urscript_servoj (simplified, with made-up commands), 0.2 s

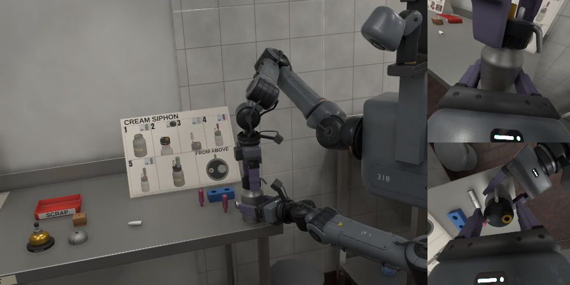R joints 20 125 -2 139 -76 36 172, 271 -402 978, -1 0 -100, 57 82 0, 73. L joints 66 -10 -98 92 0 -14 -113, 271 -406 900, -3 -99 -14, -100 3 0, 70. Torso joints 256. Base. Camera 1165 421 1504, -64 -70 -31, -72 69 -8
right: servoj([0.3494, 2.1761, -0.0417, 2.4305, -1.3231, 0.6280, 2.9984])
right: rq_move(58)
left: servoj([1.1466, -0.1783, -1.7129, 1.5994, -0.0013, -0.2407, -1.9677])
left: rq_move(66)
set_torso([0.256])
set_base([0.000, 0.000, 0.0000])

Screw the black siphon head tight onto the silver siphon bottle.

right: servoj([0.3472, 2.1763, -0.0403, 2.4286, -1.3230, 0.6281, 3.0169])
right: rq_move(54)
left: servoj([1.1455, -0.1809, -1.7126, 1.5995, 0.0009, -0.2541, -1.9692])
left: rq_move(93)
